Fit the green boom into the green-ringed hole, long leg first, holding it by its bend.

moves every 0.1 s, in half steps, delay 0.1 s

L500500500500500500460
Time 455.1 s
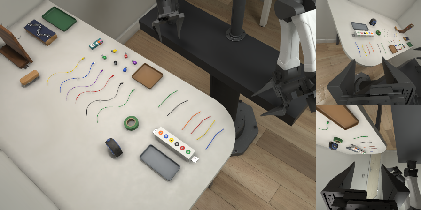C557 R487747487516552416596510525075 L558747397414550496464444575075

L498498501497508495460
L496496505493522489460
L491494508487534481479
L488494513486540479500
L483498516484542478500
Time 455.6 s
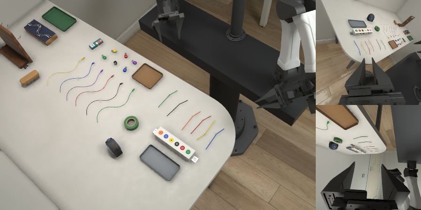C557 R487747487516552416596510525075 L557747398418557505472451583019

L480500519484542478500
L478504518484544478500
L475504520482544478500
L476506518481542480500
L474508517479542479500
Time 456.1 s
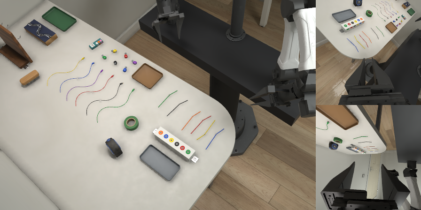C557 R487747487516552416596510525075 L552747402431570521492464593019

L472510517477542480500
L469510518477544480500
L469510518476542482500
L469510518478542483500
L468510517476540482500
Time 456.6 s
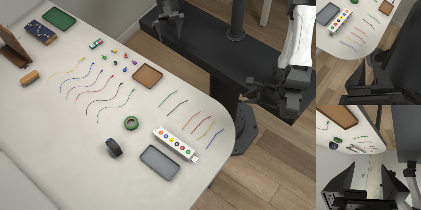C557 R487747487516552416596510525075 L546750407449581528518479596019

L466512517476540482500
L464512516476540484500
L463514518477540485500
L461514517475540486500
L461514517475540486500
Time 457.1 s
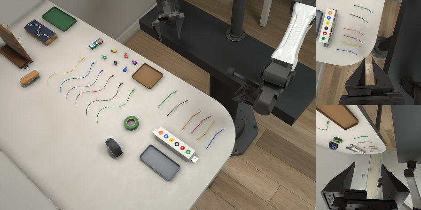C557 R487747487516552416596510525075 L539752412466590526545491589019

L461514517475540486500
L461514517474540488500
L459516519474540488500
L457516518472542489500
L455516518471542491500
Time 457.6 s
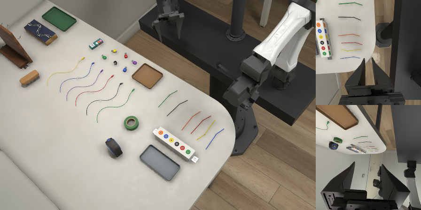C557 R487747487516552416596510525075 L531756417482597517569500573019

L455516518471542491500
L454516520471542491500
L452516521471542493500
L451516523471542493500
L450516520470542495500
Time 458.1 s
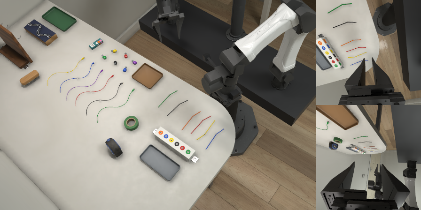C557 R487747487516552416596510525075 L522759422490600501587508549019

L449518522470542495500
L447518522472542496500
L447520524471540498500
L444520525471540498500
L444522525469540499500
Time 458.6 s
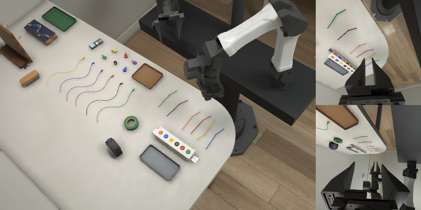C557 R487747487516552416596510525075 L512763427491598484597512519019

L444522527469542499500
L444522527468540501500
L441522528468540501500
L439524528468540503500
L440524526468540503500
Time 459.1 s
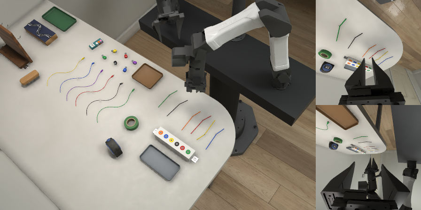C557 R487747487516552416596510525075 L501768433484592466598513488019

L442526526467540505500
L441528528467538505500
L438530531467538507500
L434532532469538507500
L434534532468538509500
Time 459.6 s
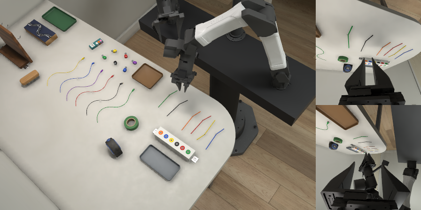C557 R487747487516552416596510525075 L490774439469582452591510459019

L436536533467538511500
L440538532467536511500
L448542528470532510500
L468540517477524506500
L485532508485516502500
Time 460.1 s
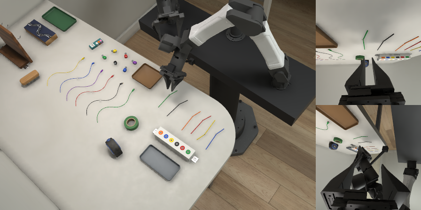C557 R487747487516552416596510525075 L477780445450568446577507437019

hold
hold
hold
L499516502
L495522503
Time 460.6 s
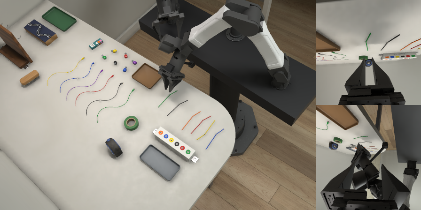C557 R487747487516552416596510525075 L476782445448566446575506434019

L493536504497502497500
L492544506497502497500
L494548505497502497500
L499546502497502497500
L500536500
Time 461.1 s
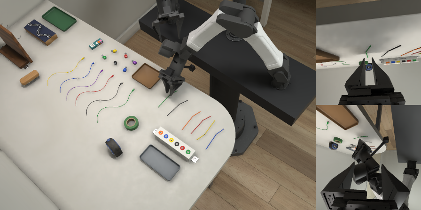C557 R487747487516552416596510525075 L476790446450568446575503434019

L502530501
L506526500
L509526498
hold
L509518498
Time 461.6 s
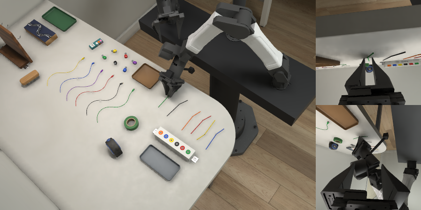C557 R487747487516552416596510525075 L475793446449567446575504434019

hold
hold
L509518498497502495487
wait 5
L511518499497500495497
hold
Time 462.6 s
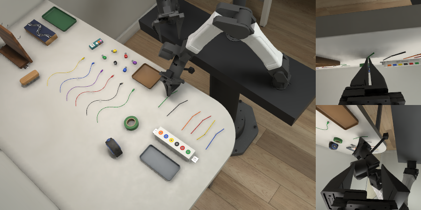C557 R487747487516552416596510525075 L475793446449567446575504433003

hold
L509518498497500495506
hold
hold
L510498495499500496500
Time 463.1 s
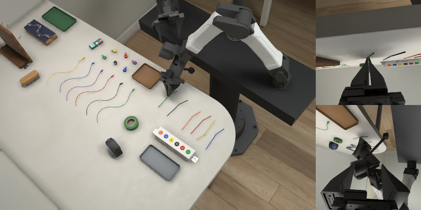C557 R487747487516552416596510525075 L475793446449567446575504434002

L513462485503498497500
L517432478511492497500
L516410467522482503500
L513410456533472508500
L511420451539468510500
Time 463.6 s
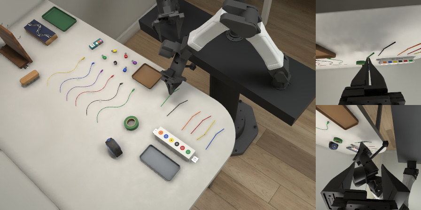C557 R487747487517552416596510525075 L479783441454573449580508440002

L509430450541468510500
L508438452541470510500
L509444450541470510500
L509448448541468510500
L511452445539468510500
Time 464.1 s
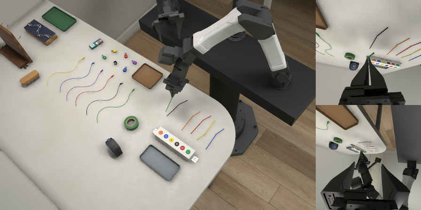C557 R487747487516552416596510525075 L482773430461584462590526465002

L511456445539468510500
L511460445540468512500
L509460444540466512500
L507460444538468512500
L507462442539468510500
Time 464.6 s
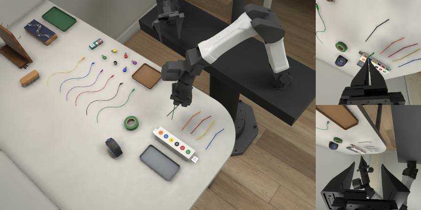C557 R487747487516552416596510525075 L485767418464591478593536496002

L507464442539468510500
L507464442539468510500
L507468442539468510500
L509474442539468510500
L511482443539468508500
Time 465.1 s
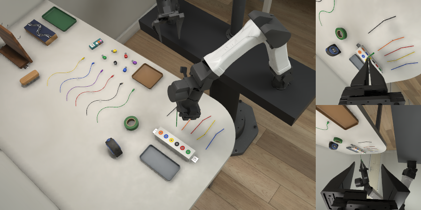C557 R487747487516552416596510525075 L487762406461592495588539527002

L514490441542468506500
L514494441542468506500
L514494441542468506500
L513494443540468506500
L509494442540468506500
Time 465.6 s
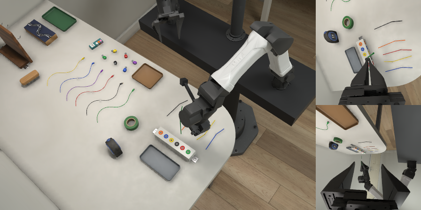C557 R487747487516552416596510525075 L490760394456589512577531556002

L509496442542468506500
L509500442542468506500
L511502443542468506500
L511504443542468506500
L511506443542468506500
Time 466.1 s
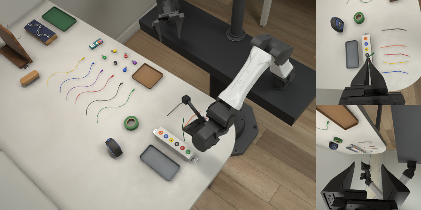C557 R487747487516552416596510525075 L492759382448581525561515578002

L509512444540468506500
L507512456534474506500
L504510472
L500504485
L497500491506496502500
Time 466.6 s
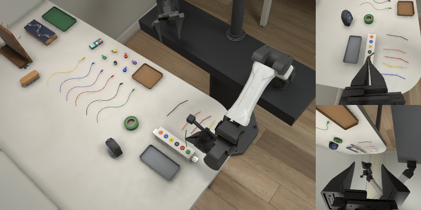C557 R487747487516552416596510525075 L494761375441574532548500588002

hold
L497502495
L501510496
L504522495502500501500
L506532494
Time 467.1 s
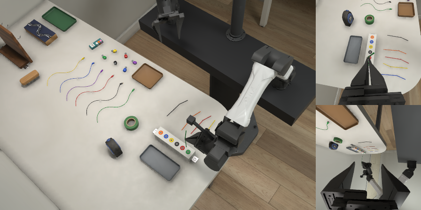C557 R487747487516552416596510525075 L494761374441574532547500588002

L508536494
L508534494
L506532495
L505528497
L504520499
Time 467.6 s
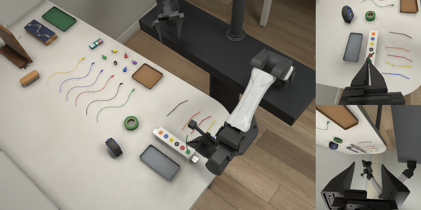C557 R487747487516552416596510525075 L495766373441574532548500588002

hold
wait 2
L503514503
L505518504
L505520504
L503520503
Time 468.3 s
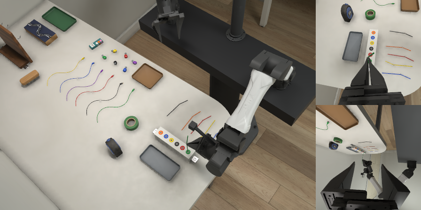C557 R487747487516552416596510525075 L495768373441574532547500588002

L503520503
L503518503
L503516503
hold
hold
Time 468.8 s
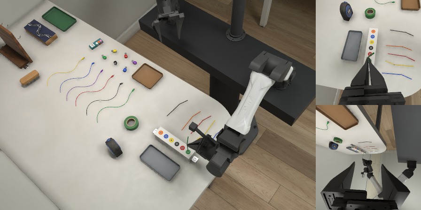C557 R487747487516552416596510525075 L495769373441574532547500588002

hold
L503522503
L505532506
L505538506
L503536503
L504530501
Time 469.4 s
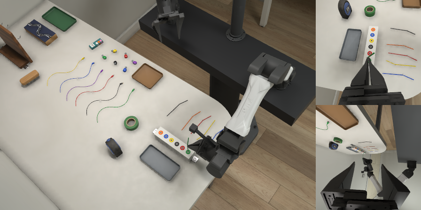C557 R487747487516552416596510525075 L495774373441574532547500588002

L503526503
L503520503504500501500
hold
hold
hold
L505520504502500499540
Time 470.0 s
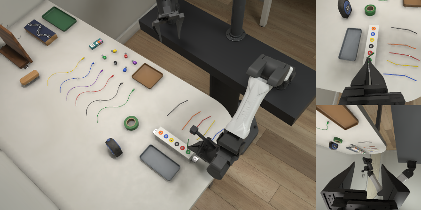C557 R487747487516552416596510525075 L495775373440573532547501588002

L505520504502500499540
L505518506502500499540
L503516503502500499539
hold
hold
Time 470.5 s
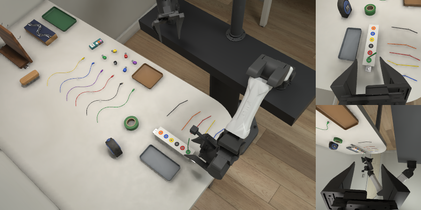C557 R487747487516552416596510525075 L495776373440573532547501588075

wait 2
L510508501504500499500
L525500499504500501500
L545488497507500504500
L562474494509500511500
L574452491511500518500
